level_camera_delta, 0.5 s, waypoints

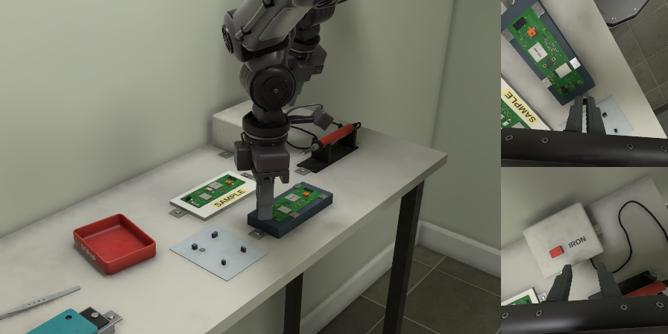R 65 450 1157, -20 94 27, 88 5 48, 36. L 28 510 847, 0 100 0, 18 0 -98, 5. Base. Camera 1358, 1 46 89, 100 -1 0

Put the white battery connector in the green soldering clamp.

R538518491518408520500 L531500553501583500501 B500500500
